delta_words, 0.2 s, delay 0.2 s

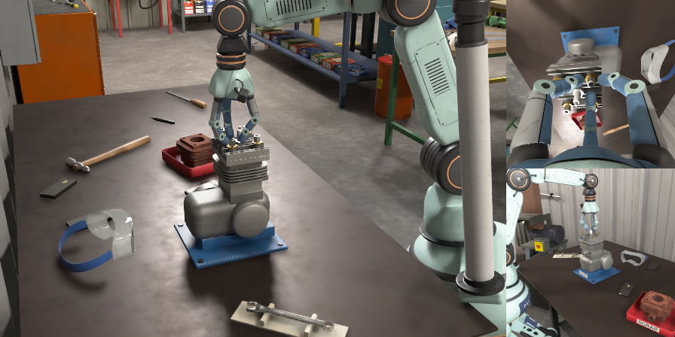R -46 439 1145, 0 100 0, -97 0 24, 25, tips 0 -21 146, 18 11 146, -18 10 147. Base. Camera 711, 0 41 91, 100 0 0

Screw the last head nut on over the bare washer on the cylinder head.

R left 1 down 6 ccw 35 close 9t500505500i496498500m504497500 B500500500
